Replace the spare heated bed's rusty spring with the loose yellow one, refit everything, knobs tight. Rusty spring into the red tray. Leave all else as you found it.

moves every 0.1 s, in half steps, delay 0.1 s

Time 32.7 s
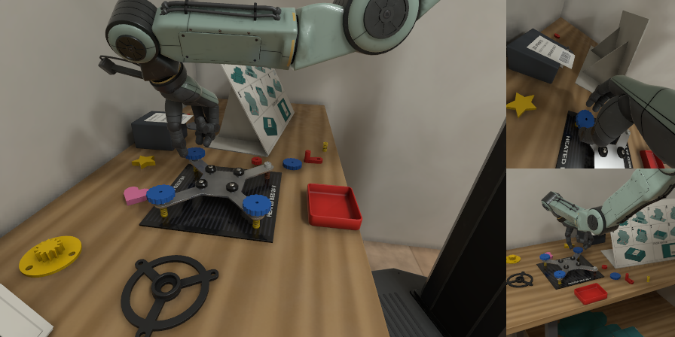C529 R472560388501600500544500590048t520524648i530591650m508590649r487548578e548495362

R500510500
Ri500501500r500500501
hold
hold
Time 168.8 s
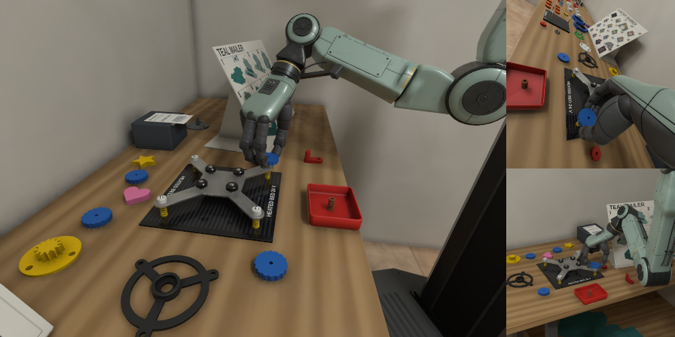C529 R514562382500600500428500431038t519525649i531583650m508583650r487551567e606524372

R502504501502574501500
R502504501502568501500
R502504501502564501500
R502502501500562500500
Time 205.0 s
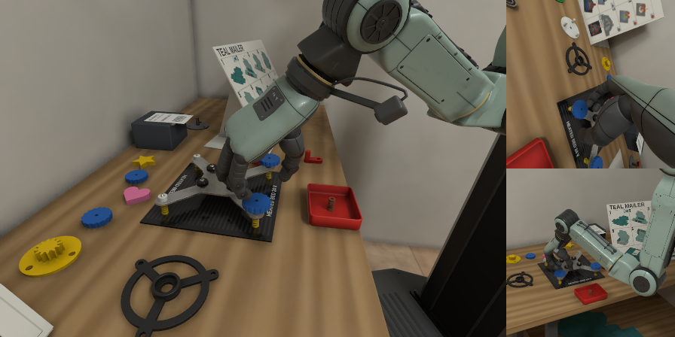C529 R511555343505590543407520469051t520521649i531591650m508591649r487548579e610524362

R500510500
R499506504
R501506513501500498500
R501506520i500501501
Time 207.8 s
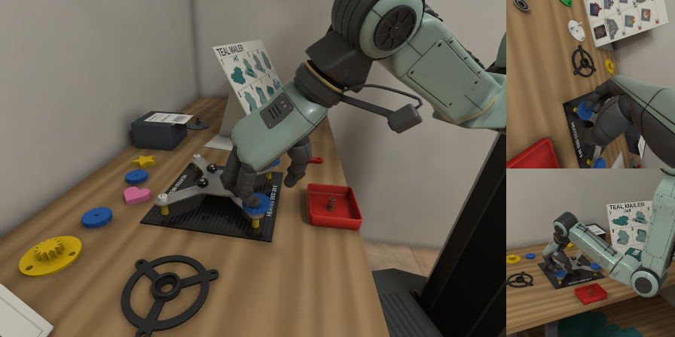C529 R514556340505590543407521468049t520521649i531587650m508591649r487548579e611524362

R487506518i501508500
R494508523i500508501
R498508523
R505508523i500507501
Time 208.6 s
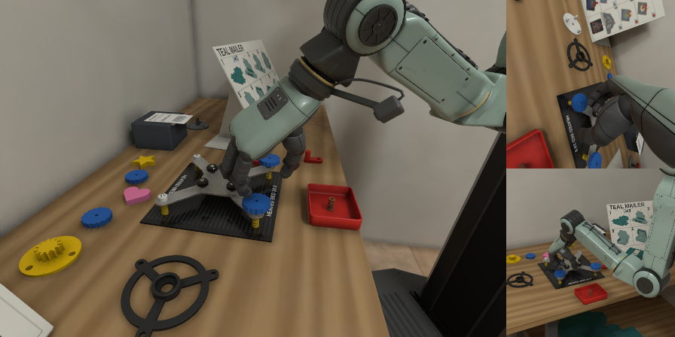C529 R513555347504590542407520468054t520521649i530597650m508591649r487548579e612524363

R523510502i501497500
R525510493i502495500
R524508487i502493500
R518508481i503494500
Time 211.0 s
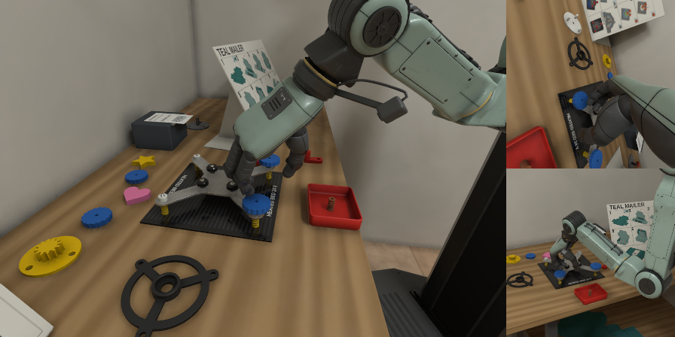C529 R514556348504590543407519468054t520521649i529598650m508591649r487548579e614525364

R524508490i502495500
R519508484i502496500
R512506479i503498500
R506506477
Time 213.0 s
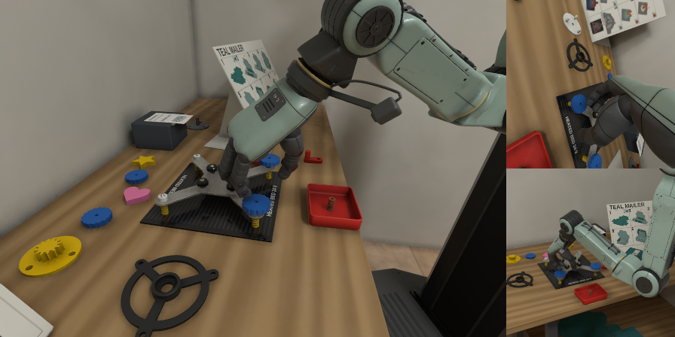C529 R512556347504590542407520468053t520521649i531595650m508591649r487548579e612524363

R520504507i500499500
R515494503i501497500
R506488499498490496500i501495500
R495490494490466493500i500496500
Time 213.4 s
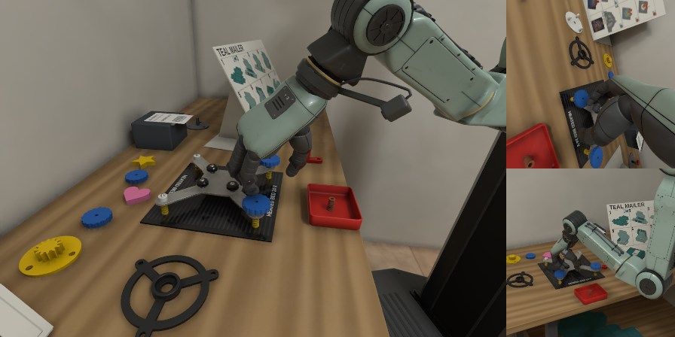C529 R515555348505590543408520467053t519521649i531595650m508591649r487548579e615525364

R491498491484448488500
R490502490480438486500
R490504490478432487500
R487504491478428487500
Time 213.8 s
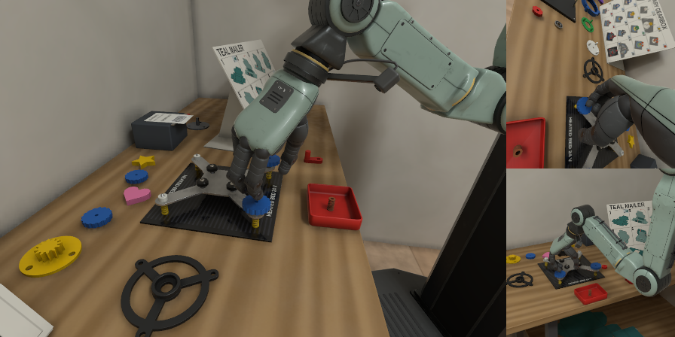C529 R513555346497595532431521431051t519521649i531592650m508591649r487548579e612524364

R485504490476426485500
R484502488474424484500
R484504488474424484500
R485504490476432485500
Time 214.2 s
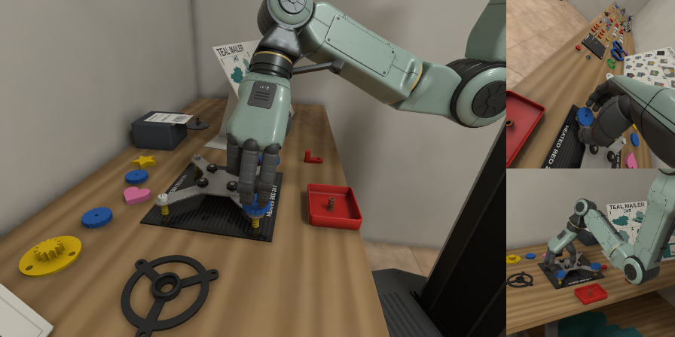C529 R510556342495599512482511402051t519521649i531592650m508591649r487548579e597522366

R489502492482446487500
R493500495490470493500
R500500497497490498500
R503500500
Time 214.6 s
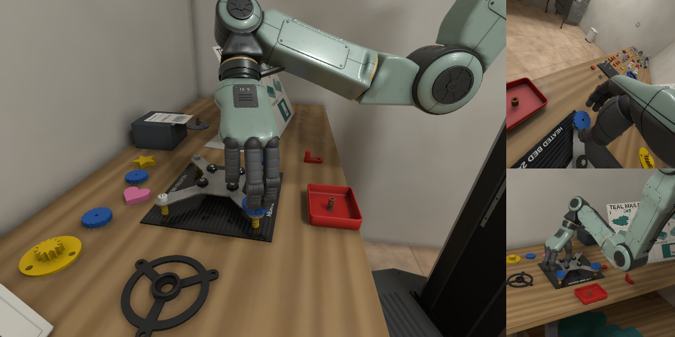C529 R508556340500600500515500401051t519521649i531592650m508591649r487548579e582517367

hold
hold
hold
R500504500
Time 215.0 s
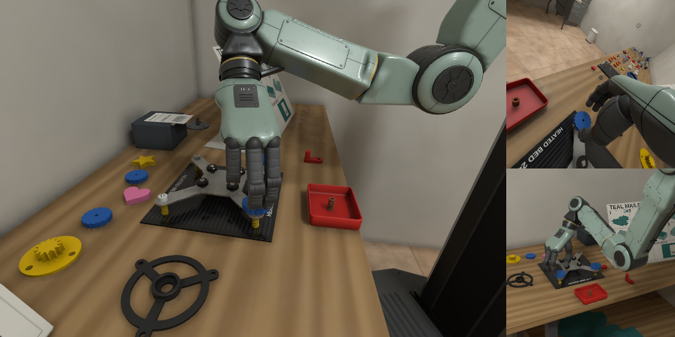C529 R508556340500600500516500401051t519521649i531592650m508591649r487548579e582517367

R500510500
R500518500500492500500
R501522498500484500500
R500522500500482500500
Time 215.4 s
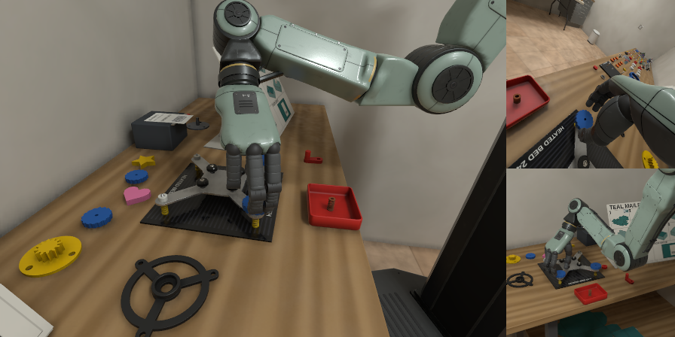C529 R508558340500600500518500402051t519521649i531592650m508591649r487548579e582517367

R500518500500484500500
R500510500500490500500
hold
hold
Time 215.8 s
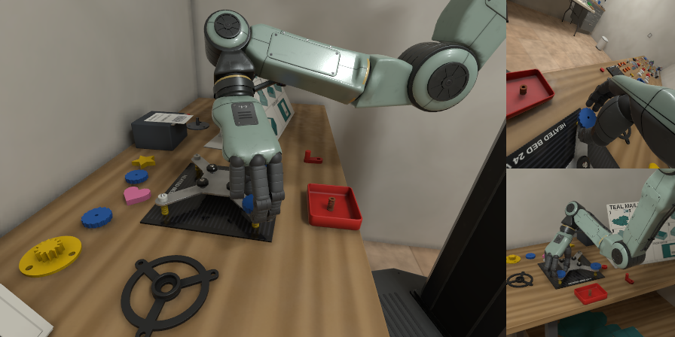C529 R508562340500600500529500404051t519521649i531592650m508591649r487548579e579516367

Rt500502500i500498500m500499501
R500500500500502500500t500505500i500494500m500496501
R500502500500506500500m500495500
R500502500500514500500t500505500i500494500m500494500
R500500500500546500500t500502499i500499499m500499499
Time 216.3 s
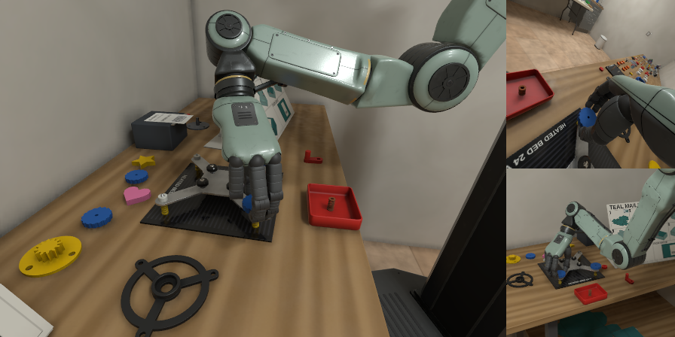C529 R508562340500600500526500403043t519524649i531587650m508587650r487548579e580516367

R500500500500578500500t501509498i500497499m500497499r500500498
R501500498500588500500t502516496i499493498m500494497r500500496
R501500498502588501500t502519496i499492498m499493497
R501500498502584501500t503519496i499491498m499492498r500500496
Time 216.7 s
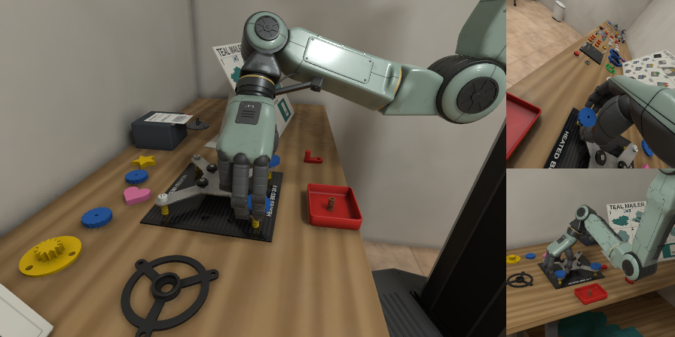C529 R508563340501600500471500404040t519526648i531585650m508585649r487548577e593521367

R501498498499578502500r500500497
R500498497499574502500r500500497
R500498497500568503500r500501497
R500498497500562503500
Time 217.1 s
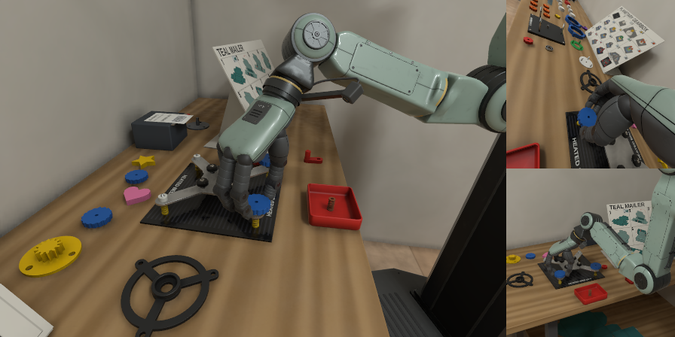C529 R508563340501600500422501437039t519526648i531585649m507584649r487548573e610524366

R500498497502560501500r500501497
R500498497502560501500
R500498497500560503500r500501497
R500498497500558503500
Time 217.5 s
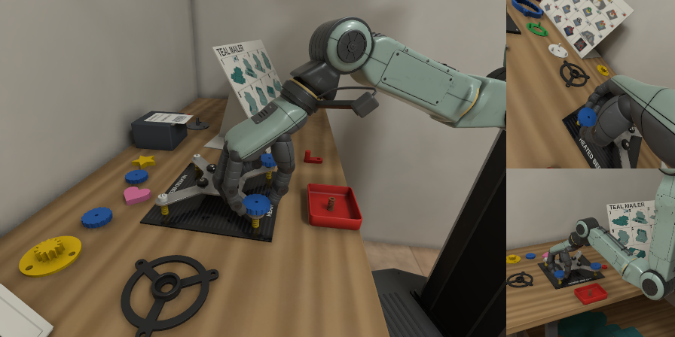C529 R508563340500600500402500478039t518526648i531585649m507584649r487550570e618525365

R498498496500558500500
R498500496500560500500r500501499
R497498498502562501500
R497498498503564500500
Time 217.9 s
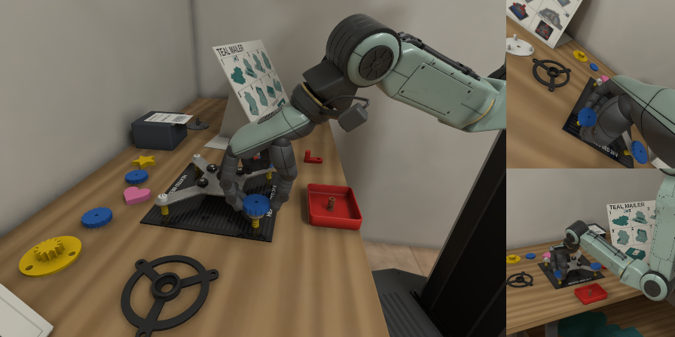C529 R508563340500600500403500523039t518526648i531585649m507584649r487551568e619525365

R497498498501568498500
R497498498500572500500
R497498498500576500500
R497498498501582498500
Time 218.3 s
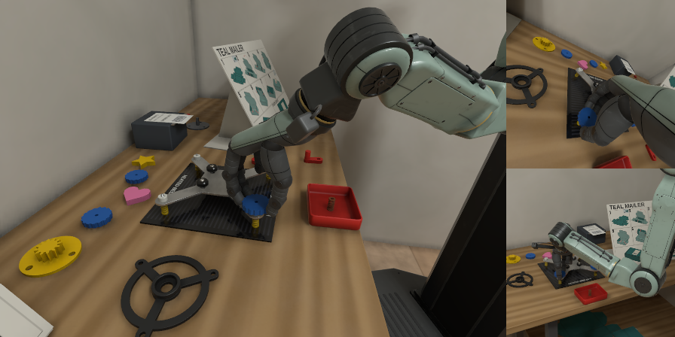C529 R508563340500600499427500569039t518526648i531585649m507584649r487551567e610524361

R497498498501580498500
R497498498503548500500t505519497
R498498499501516498500
hold
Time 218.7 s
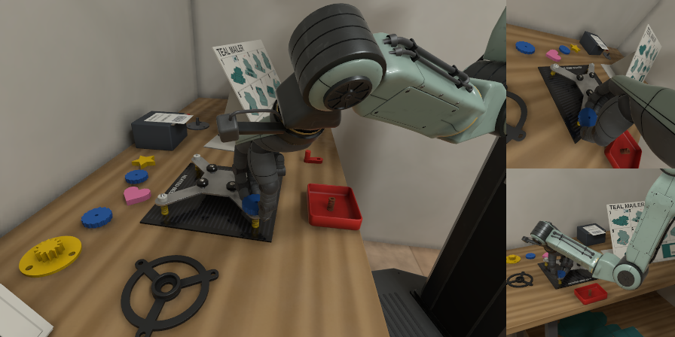C529 R508563340500600500464500593039t517526648i531585649m507585649r487551567e598522354

hold
Rt504513497i499494499m500495498
R497498500500498500500t501504500i500498500m500498500
R497498500500494500500t500499500i500501500m500501500
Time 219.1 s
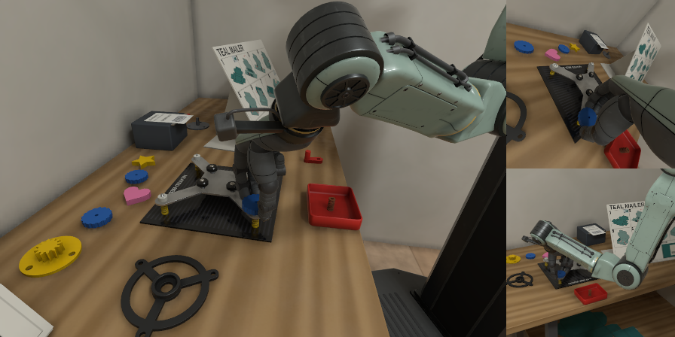C529 R508563340500600500464500593040t518526649i531585649m507585649r487551567e597521353

R498498499502486501500
R498500499500458500500t500500499i500501500m500501500
R498500499500428500500t501500500i500501500m500501500
R502500501500418500500t500497500i500503500m500503500
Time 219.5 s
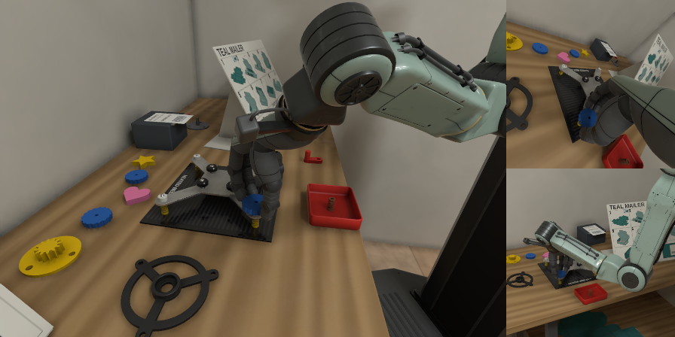C529 R508562340500600500450500586043t518524649i531586650m507586650r487551567e601522356

R503500502499422502500t500497500m500504500
R502500501499426502500t500497500
R500500500499432502500t500499500r500499504
R500500500499438502500t501500500i500501500r500499506
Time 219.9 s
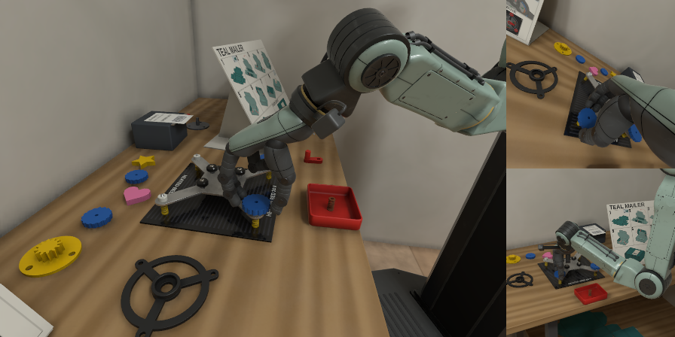C529 R508562340501600500407500537050t518521649i531589650m507590650r487551567e614525363

R500500500499440502500m501500500r500499508
R500500500500440500500r500499507
R500500500500442500500t501501500i500501500r500499506
R500500500499442502500r500499504
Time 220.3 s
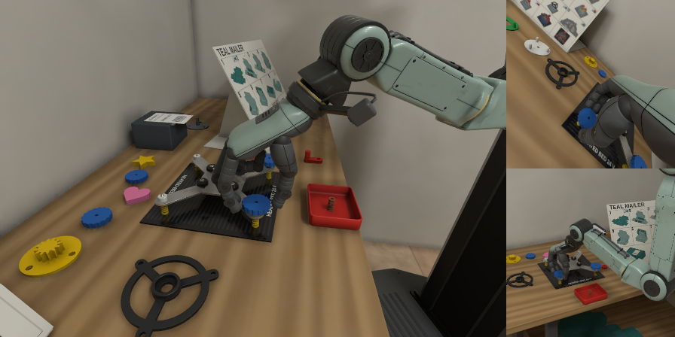C529 R508562340500600501400500498050t519521649i531590650m508590650r487550575e619525365

R500500500497442500500
R500500500498442499500
R499500502500456500500
R500500503500480500500
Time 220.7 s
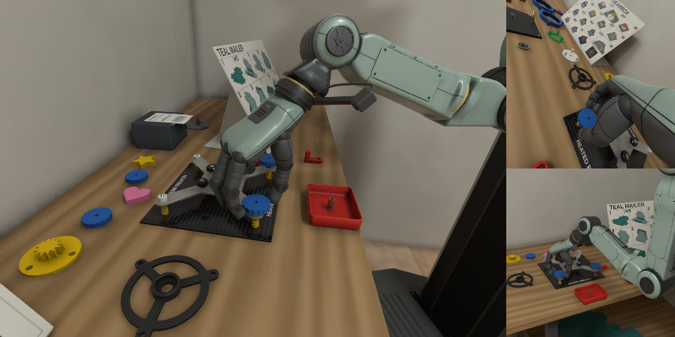C529 R508562340500600500413500451050t519521649i531591650m508590650r487549579e616525365

hold
R501500498
hold
Rt500503500i500497500m500497500
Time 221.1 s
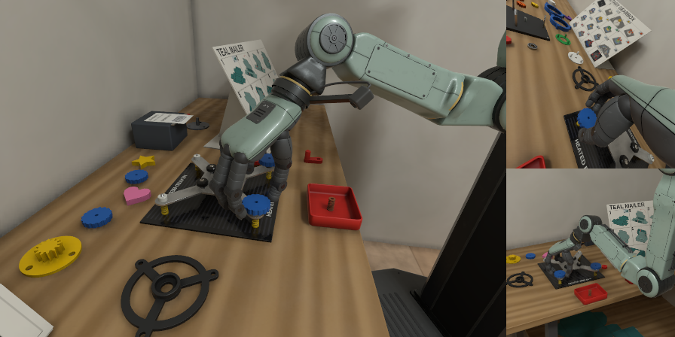C529 R508562340500600500415500447050t519521649i531591650m508590650r487549579e615525365

Rt500505500i500496500m500495500
R500500500500504500500i500496500m500495500
R500500500500508500500t500499500i500496500m500496500
R500500500500520500500t501503499i499500500m500500499
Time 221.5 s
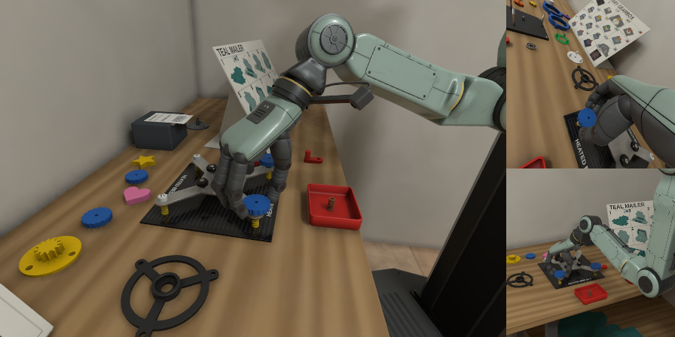C529 R508562340500600500414500449043t519524649i531587650m508586650r487549579e615525365

R500500500500540500500t501510499i499498500m500497499r500500498
R501500498500554500500t502518497i499495499m499494498r500500496
R501500498500558500500t502519497i499493499m499492498
R498500499502558501500t504519496i499491498m499490497r500500497
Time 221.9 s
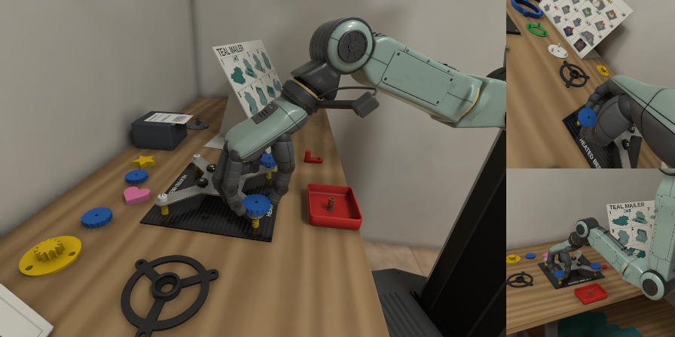C529 R508562340501600500402500478040t517526648i530585650m508585649r487549577e618525365

R498500499502558501500r500500497
R498500499500560500500t505519496r500500497
R498500499500562500500r500500497
R498500499502564501500r500501497
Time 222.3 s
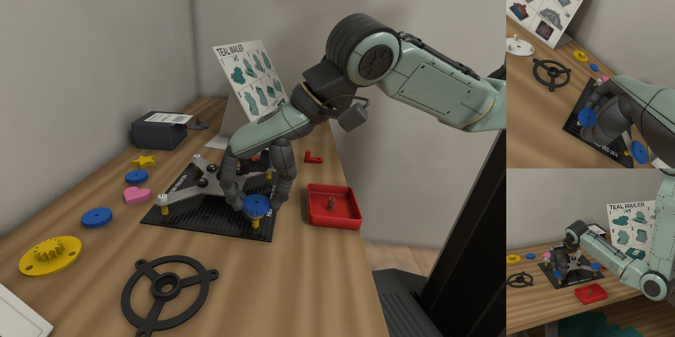C529 R508563340500600499403500522039t517526648i530585649m508584649r487549573e619525365

R498500499500570500500
R498500499501574498500r500501497
R498500499501580498500
R498500499501586498500
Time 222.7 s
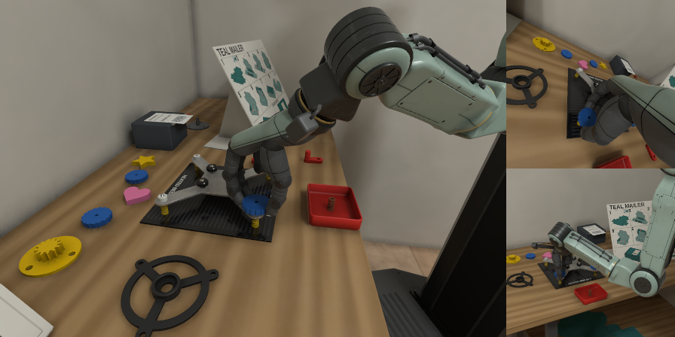C529 R508563340500600500427500569039t516527648i530584649m508584649r487550570e610524361

R498498499501578498500t507519496r500501498
R498498499501546498500
hold
hold
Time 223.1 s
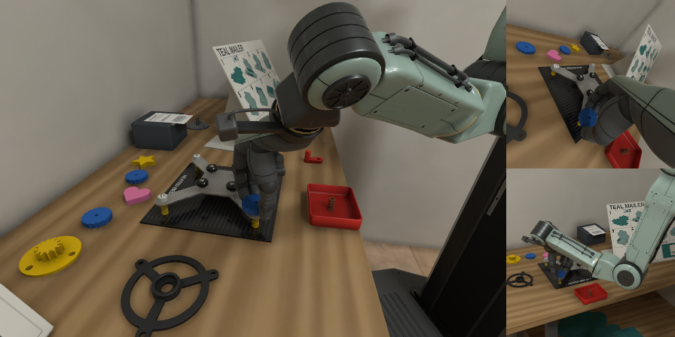C529 R508563340500600500464500593039t516527648i531584649m508585649r487551567e598522354

Rt508517497i499493499m500491498r500501500
Rt503508499i499497499m500496499
Rt499500500i499500500m499500500r500499500
R500500500t500499500i500501500m500501500r500499500
hold
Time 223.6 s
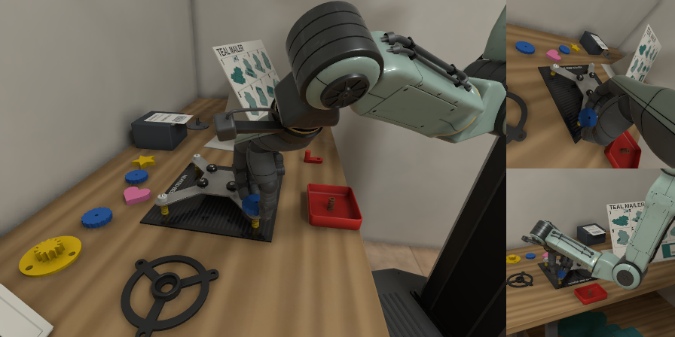C529 R508562340500600500464500593041t514526648i530585649m507586650r487551567e597521353

R502498501500500500500t501499500i500501500m500501500
R500492500500498500500t501498500i500502500m500502500
R500484500500494500500t501494500i500506500m500505500r500500502
R493474500500488500500t503493500i500508500m500507500r500499506
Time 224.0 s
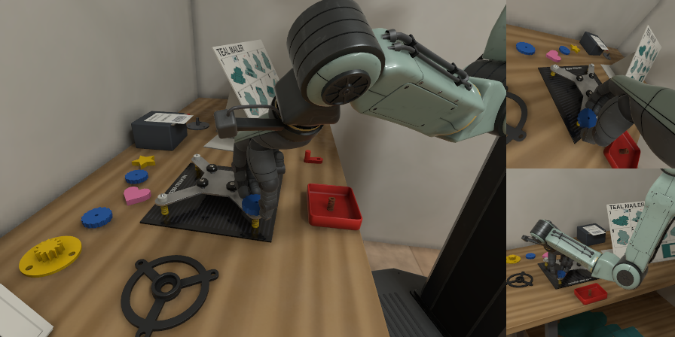C529 R508561340500600500463500593045t515524648i531587650m508588650r487551567e597521353

R483468500500482500500i500506500r500499508
R463468501500474500500t503498500
R443472504500468500500r500499506
R422484503500466500500r500499505
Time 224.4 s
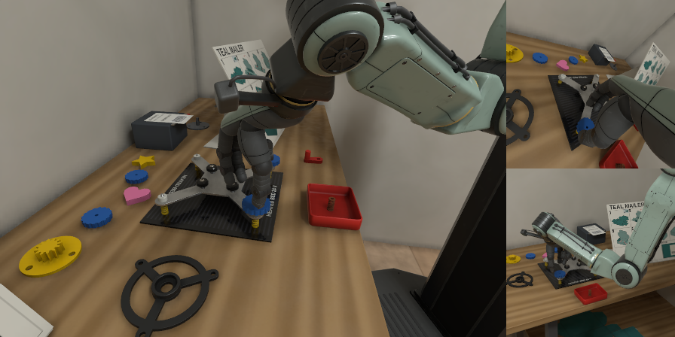C529 R504555340500600500451500587057t518518648i531594650m508594650r487550575e596521353

R406494502500464500500
R397498503499464502500m501500500
R394498503499464502500
R394500503500462503500
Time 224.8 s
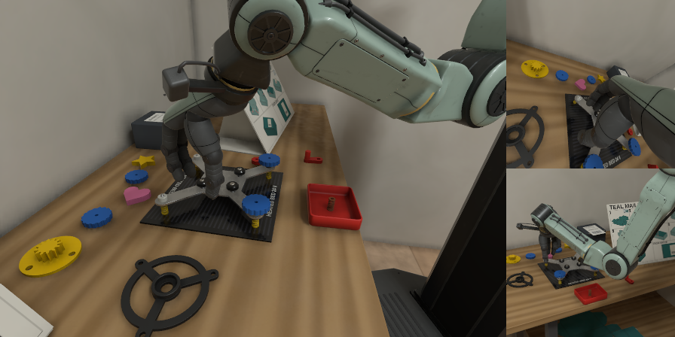C529 R484553340501600500429501571057t519518648i531594650m508594650r487549580e586518352

R394500503500462503500
R393500505498462503500
R396500505498464503500
R402504504499464502500
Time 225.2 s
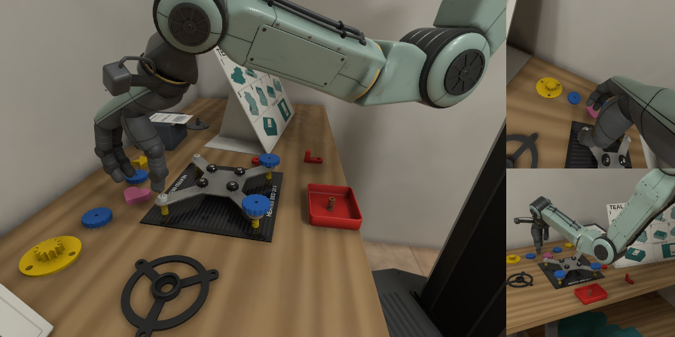C529 R461553341501600500412501547057t519518648i531594650m509594650r487549580e571511352

R412510503500464503500
R432520503499468504500
R453530501498474503500
R473534500498482503500
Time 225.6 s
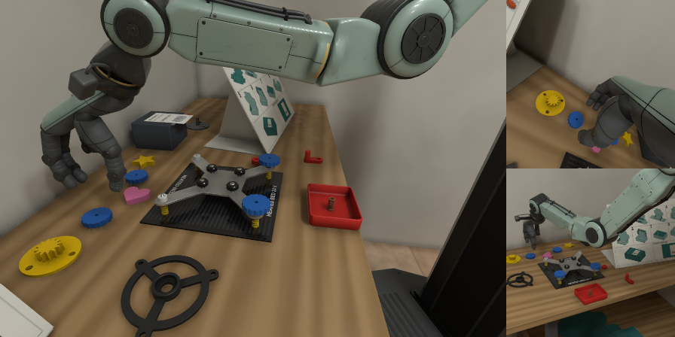C529 R441556342501600501402501520057t519518648i531594650m509594650r487549580e556502354

R488534499499490502500
R498528499499496502500
R501518498
R502510501
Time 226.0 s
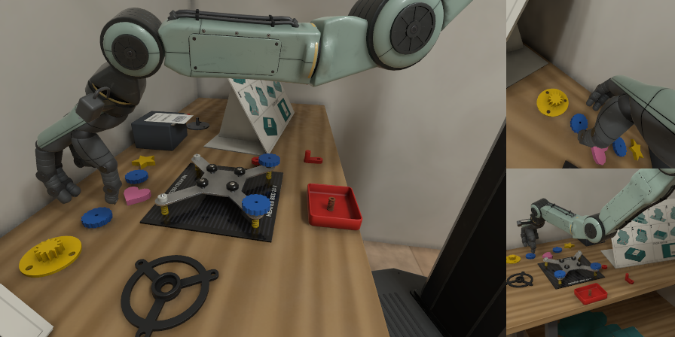C529 R438563341500600500401500513057t519518648i531594650m509594650r487549580e553499355

hold
hold
hold
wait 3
R500506497
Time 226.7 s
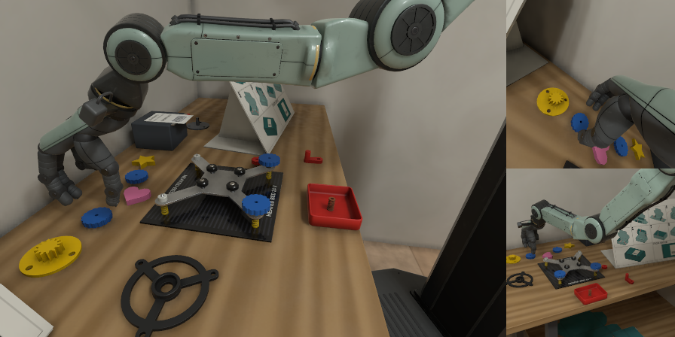C529 R438564342500600500401500513057t519518648i531594650m509594650r487549580e553499355

R500514497
R500522497
R501526498
R501528498
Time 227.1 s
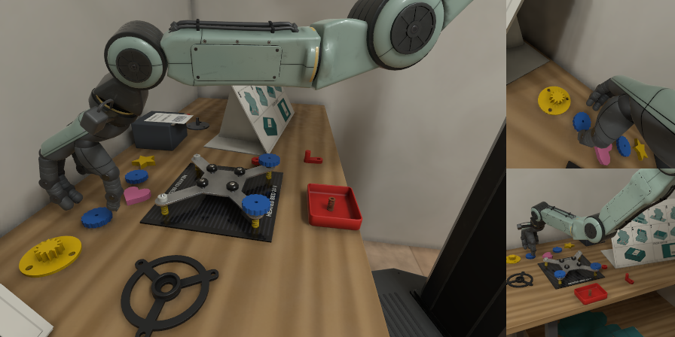C529 R438566341500600500401500513057t519518648i531594650m509594650r487549580e553499355

R500526500
R500520500
R500512500
R500506500
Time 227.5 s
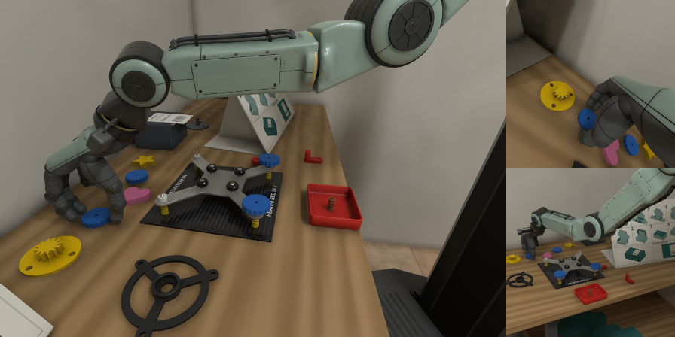C529 R438572341500600500401500513057t519518648i531594650m509594650r487549580e552498355

hold
hold
Rt500504500i500497500m500496500
Rt500505500i500495500m500495500
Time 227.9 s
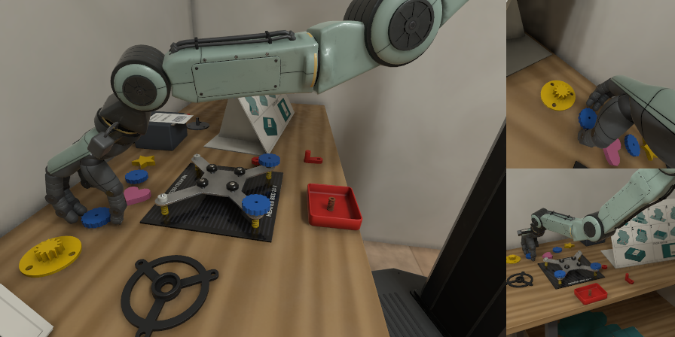C529 R438573341500600500401500513057t519518648i531594650m509594650r487549580e552498355

Rm500495500
Rt500504500i500496500m500495500
Rt500504500i500496500m500495500
Ri500496500m500495500
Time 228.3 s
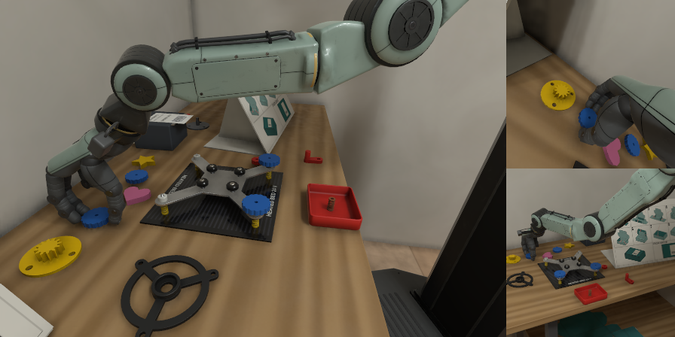C529 R438573341500600500401500513047t519522648i531588650m509588650r487549580e552498355

Rt500504500i500496500m500495500
Rt500499500i500496500m499500500
Ri500496500m500501500
Ri500496500
